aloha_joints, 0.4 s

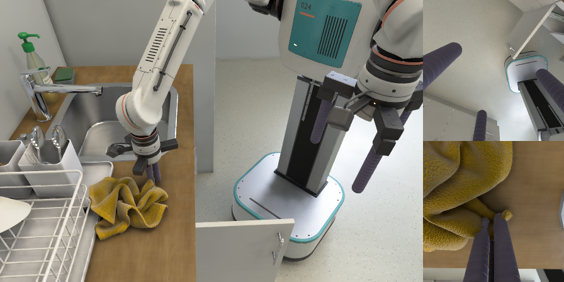R joints 119 -8 5 69 14 -57 23, 723 -131 875, 0 0 -100, 5 -100 0, 9. L joints 159 18 10 92 2 -83 34, 605 295 1172, 0 0 -100, 0 -100 0, 116. Torso joints 746. Camera 1021 353 1520, -55 -49 -67, -67 74 1
[2.777, 0.319, 0.169, 1.614, 0.036, -1.447, 0.601, 1.00, 2.075, -0.136, 0.093, 1.212, 0.245, -0.996, 0.393, 0.08, 0.746]

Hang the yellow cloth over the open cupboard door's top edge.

[2.778, 0.319, 0.169, 1.615, 0.036, -1.447, 0.601, 1.00, 2.095, -0.135, 0.096, 1.221, 0.249, -1.010, 0.399, 0.04, 0.746]
